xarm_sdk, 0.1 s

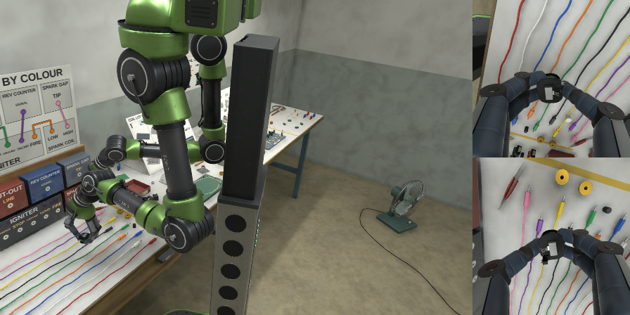R 431 -99 123, 1 -1 -100, -100 0 -1, 15, tips 0 -17 145, 12 15 145, -12 15 145. L 370 127 122, 1 0 -100, 100 0 1, 15, tips 0 17 144, 12 -15 146, -12 -15 145. Base. Camera -218 955 914, 12 -89 -45, -98 -18 9
right.set_servo_cartesian([430.7, -99.4, 122.6, -179.4, -0.4, -89.8])
right.set_gripper_position(103)
right.move_thumb(0.0, -17.1, 144.5)
right.move_index(11.5, 15.3, 145.4)
right.move_middle(-11.5, 15.1, 145.4)
left.set_servo_cartesian([369.8, 126.7, 122.5, 179.6, 0.2, 90.1])
left.set_gripper_position(100)
left.move_thumb(0.0, 16.6, 144.2)
left.move_index(11.5, -15.2, 145.7)
left.move_middle(-11.5, -15.3, 145.1)
base.move(0.0, 0.0, 0.0)

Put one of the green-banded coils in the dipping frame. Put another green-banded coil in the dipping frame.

right.set_servo_cartesian([431.1, -98.5, 122.6, -179.4, -0.3, -89.8])
right.set_gripper_position(5)
right.move_thumb(0.0, -8.8, 142.0)
right.move_index(11.5, 7.3, 142.6)
right.move_middle(-11.5, 7.9, 142.9)
left.set_servo_cartesian([370.2, 127.6, 122.3, 179.6, 0.2, 90.1])
left.set_gripper_position(2)
left.move_thumb(0.0, 7.0, 140.6)
left.move_index(11.5, -8.3, 143.4)
left.move_middle(-11.5, -5.1, 141.1)
base.move(-2.0, -3.1, -0.1)
